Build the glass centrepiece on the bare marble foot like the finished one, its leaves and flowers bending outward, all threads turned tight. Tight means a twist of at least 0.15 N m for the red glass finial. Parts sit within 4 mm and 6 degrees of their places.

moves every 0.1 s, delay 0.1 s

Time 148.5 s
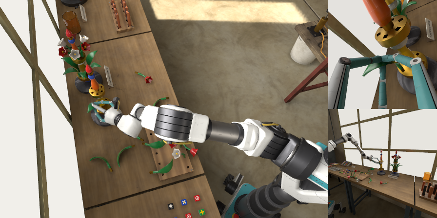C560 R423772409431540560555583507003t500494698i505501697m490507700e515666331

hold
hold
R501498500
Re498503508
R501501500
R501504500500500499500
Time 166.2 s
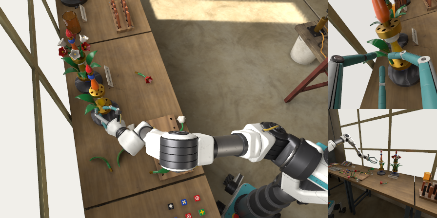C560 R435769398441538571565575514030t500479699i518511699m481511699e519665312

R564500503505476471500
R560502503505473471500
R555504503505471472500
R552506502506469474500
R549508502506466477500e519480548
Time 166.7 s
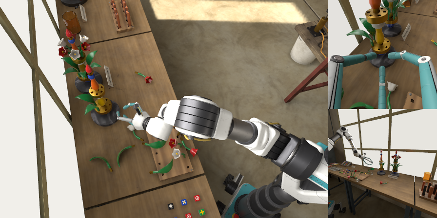C560 R461770397438557554578545543030t500479699i518511699m481511699e530645328

R547509502506465479500e511490533
R544509501506464482500e501500518
R543510501507463483500e490509506
R542512500507462486500e485515510
R540513499507461488500e478523510
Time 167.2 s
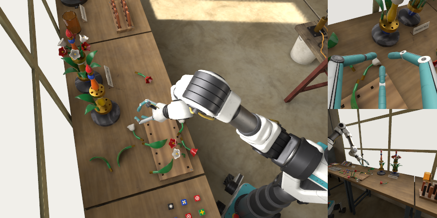C560 R478774397436570530559520578030t500479699i518511699m481511699e534640340

R539514498506461491500e474531515
R537515498506460494500
R534516497506460497500
R532517496505460500500
R531518496505460503500
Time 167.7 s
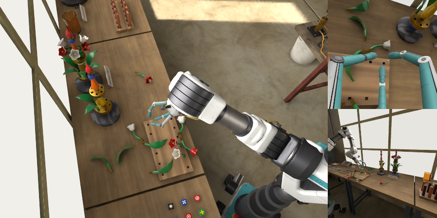C560 R495782394438578498502504600030t500479699i518511699m481511699e525651346

R529519494505460506500
R526521492505460509500
R523522491504461511500
R519524489504462514500
R514525487503463516500
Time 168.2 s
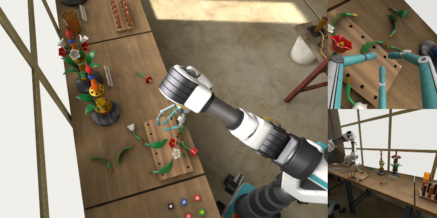C560 R507790389442575468446494584030t500479699i518511699m481511699e519666365

R507527485503466518500
R500525484503471517500e496540525
R498517488502481512500
R499508493501490506500
hold
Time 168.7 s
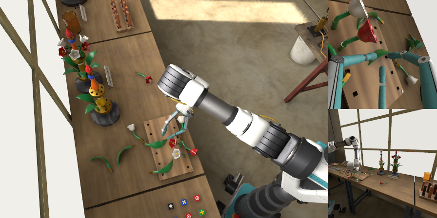C560 R510801382447563444417475550030t500479699i518511699m481511699e518682378

hold
hold
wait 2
R500499499
hold
hold
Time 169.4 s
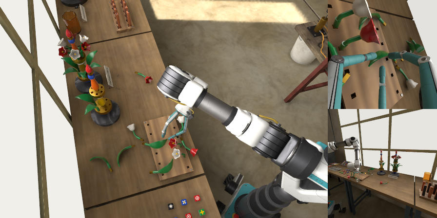C560 R510801381447563443416473548030t500479699i518511699m481511699e517683379

hold
hold
R496505495
R491510490
R487515485
R487516484
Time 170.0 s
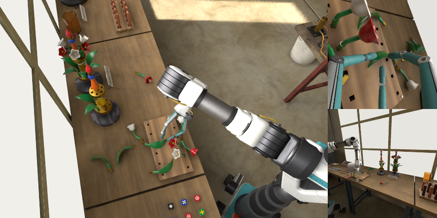C560 R508803380447563443416473548030t500479699i518511699m481511699e517684379

R488514485
R491511488
R494507493
R498503496
hold
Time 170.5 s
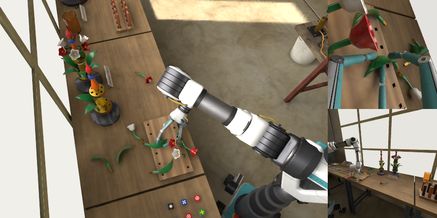C560 R503808375447563442416474548030t500479699i518511699m481511699e517685379

Rt500502500i499499500m502499500
Rt500504500i497498500m503498500
hold
Rt500504500i497498500m503498500
Rt500504500i497498500m503498500
Rt500504500i497498500m503498500
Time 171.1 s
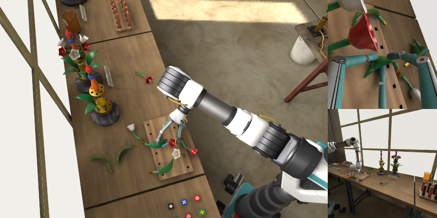C560 R503809374447563443416474548023t500482699i515509699m484509699e517685379

Rt500504500i497498500m503498500
Rt500504500i497498500m503498500
Rt500504500i497498500m503498500
Rt500499500i497498500m500501500
Rt500499500i497498500
Ri497498500
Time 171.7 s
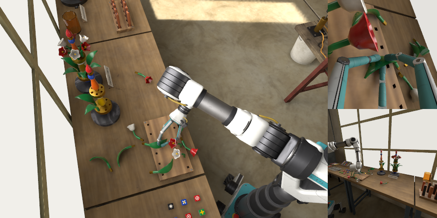C560 R503809374447563443416474548012t500488699i510505699m487507699e517685379

Ri496498500
Rt500503499i497498499m504497499
Rt500510496i489494495m512493495
Rt500516493i481490490m521488491
Rt500511496i485493493m516491493
Rt500508498i487495495m517490494
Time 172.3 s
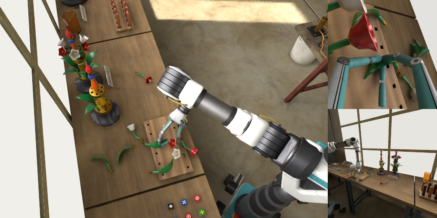C560 R503809374447563443416473548004t500492697i505501698m489507699e517685379

Ri487494494m517490493
Ri486494494m518490493
Rt500509496i485494493
Rm518489492
R501497499i485493493m519489491
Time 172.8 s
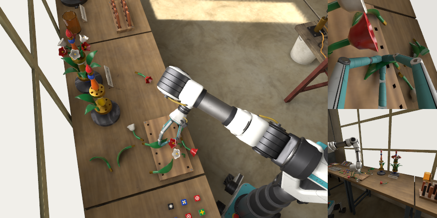C560 R503809374447563443416474548004t500493697i505501697m489507699e517685379

R501488500t500509497i484493493
R501477502500501500500t500510497m520489491
R500467512499506497500
R498464525496513494500
R494466544494519491500t500512496i481492492m523487490
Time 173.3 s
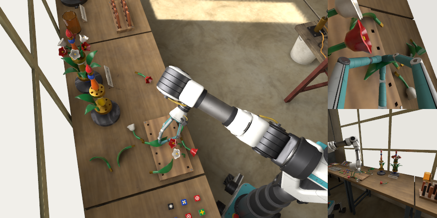C560 R503804375447563443417474549003t500493697i505500697m489507698e517681376

R489469558492523490500t500513495i480491490m523487489
R484472567490526490500
R479472568488528490500t500512495i480492490
R473472566486531491500
R468471561485533491500
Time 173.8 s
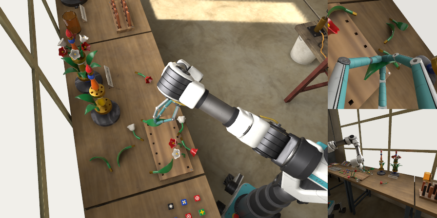C560 R497791399440565455435493576003t500493697i504500697m489507698e518678375

R463472551483535492500e505494505
R458472541481536494500
R454473527480536496500
R451474516479535497500
R449475502477535498500e499483480
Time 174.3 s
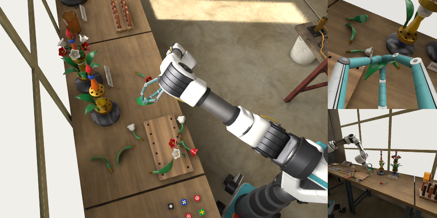C560 R482781420430564469475518595003t500493697i504500697m489507698e519674375

R447477491476534499500e496485473
R445479479475533501500
R444482470475532502500t500511496i479492490m524487489
R446484464475530503500
R451488463475527504500
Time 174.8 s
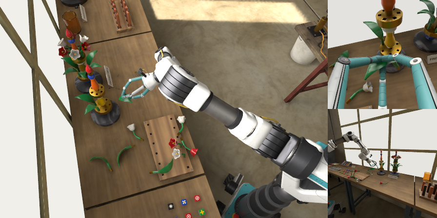C560 R456770419419557488525553581003t500493697i504500697m490507698e519665364

R460495472478523504500t500513495i479493490m523487490
R470502483483518504500
R483504493489511503500
Rm523486490
hold
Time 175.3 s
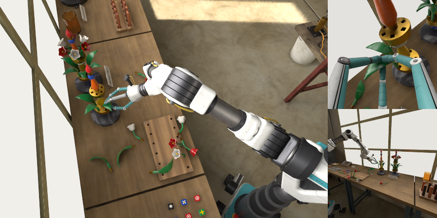C560 R438768409414551499543575550003t500494697i504501697m489507699e521659358

hold
R502498500
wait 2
R502498501
Rm522486490
R503498501
hold
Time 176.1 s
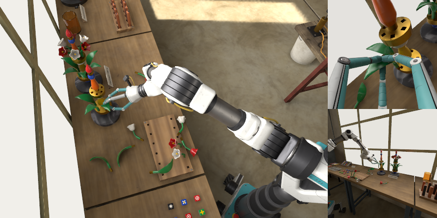C560 R438768409413550499543576548003t500494697i504501697m489507699e521659359

hold
hold
R498501504501499500500i479493490
R495503508502499499500
R496504508502499499500m522485490
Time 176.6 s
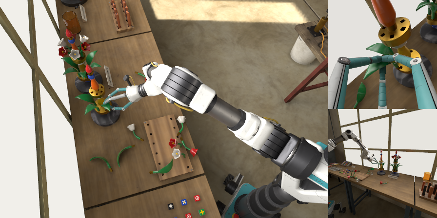C560 R437769410413550499543576549003t500494697i504501697m489507699e521660359

hold
hold
Ri481491491m523487490
hold
hold
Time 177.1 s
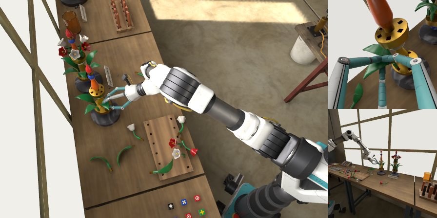C560 R436770412414551499543575550003t500493697i504501697m489507699e520661360

hold
R501498499501499500500
Ri481491491
R500500499501499500500
R501503500
R502504500
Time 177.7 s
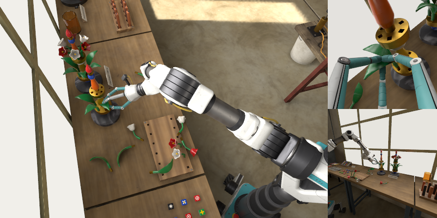C560 R436770411414551499543574551003t500493697i504501697m489507699e520662360

R502505500e498508509
Re499506508
hold
hold
hold
